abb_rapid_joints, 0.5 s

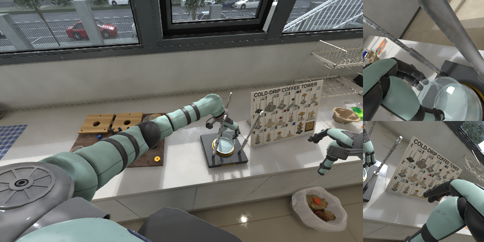R joints 41 58 -16 138 105 -136 110, 398 -227 1117, 0 0 -100, 100 0 0, 81, tips 13 -10 103, 18 89 104, 3 90 105. L joints 57 14 -40 57 93 -78 -25, 544 -15 909, 1 -1 -100, -17 99 -1, 44, tips 13 -10 105, 18 -67 105, 4 -67 105. Torso joints 325. Base. Head 22 45. Camera 95 29 1454, 62 27 -74, 38 -93 -2
T_ROB_R: MoveAbsJ [41.2,57.5,-16.4,138.1,104.9,-136.2,110.5], vmax, fine, tool0;
T_ROB_R: g_MoveTo 80.6;
T_ROB_R: Set_thumb [12.6,-10.3,103.3];
T_ROB_R: Set_index [17.8,89.0,104.3];
T_ROB_R: Set_middle [3.4,89.6,105.3];
T_ROB_L: MoveAbsJ [57.3,14.1,-39.5,57.5,92.6,-77.6,-25.4], vmax, fine, tool0;
T_ROB_L: g_MoveTo 44.4;
T_ROB_L: Set_thumb [13.0,-9.7,104.5];
T_ROB_L: Set_index [18.2,-66.7,105.4];
T_ROB_L: Set_middle [3.5,-66.7,105.5];
Set_torso [325.1];
Set_base [0.0,0.0,0.0];
Set_head [22.1,44.7];

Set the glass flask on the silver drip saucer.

T_ROB_R: MoveAbsJ [41.2,57.5,-16.4,138.1,104.9,-136.3,110.4], vmax, fine, tool0;
T_ROB_L: MoveAbsJ [57.0,13.8,-39.5,56.4,92.3,-76.9,-26.6], vmax, fine, tool0;
T_ROB_L: g_MoveTo 29.5;
T_ROB_L: Set_thumb [14.8,-36.4,99.5];
T_ROB_L: Set_index [17.1,-49.1,102.2];
T_ROB_L: Set_middle [4.1,-56.2,103.1];
Set_base [0.0,-0.1,0.0];
